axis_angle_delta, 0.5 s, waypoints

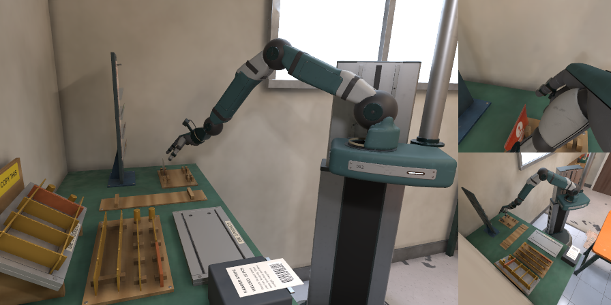R -47 -734 89, 41 -58 -71, -81 -59 1, 63, tips 15 -7 124, 15 100 126, 6 44 74. Base. Camera 1008 -102 412, -91 -32 -25, -34 94 2

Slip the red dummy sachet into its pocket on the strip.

position: 1.3 -1.8 -2.7; rotation: 0.42 -0.36 0.83 0.8; thumb: 0.0 0.0 0.0; index: 0.0 0.0 0.0; middle: 0.0 0.0 0.0
base: 0.0 0.0 0.0
